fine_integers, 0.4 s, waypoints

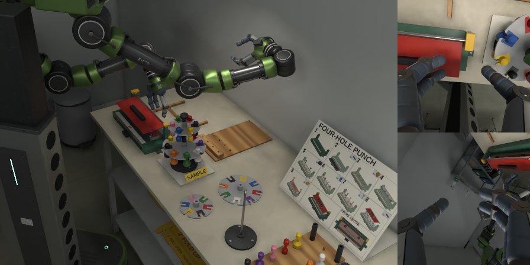R 435 -653 1215, 36 85 -39, -79 6 -61, 46, tips 0 -32 145, 12 31 147, -12 31 147. L 297 -372 985, 2 -4 -100, -69 -72 2, 54, tips 0 36 145, 12 -35 147, -12 -35 146. Base. Camera -1244 -863 2038, 79 17 -58, 22 -97 2
43545,-65298,121483,-16091,11568,2861,4579,0,-3207,14515,1151,3110,14684,-1151,3053,14658,29684,-37210,98530,28851,-11583,574,5393,0,3596,14537,1152,-3509,14660,-1151,-3506,14642,0,0,0

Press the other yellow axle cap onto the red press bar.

43524,-65240,121509,-16088,11569,2856,4609,0,-3320,14511,1152,3114,14690,-1151,3039,14637,26337,-29939,103384,28818,-11561,737,5431,0,3630,14540,1152,-3517,14718,-1151,-3548,14702,11,5,3
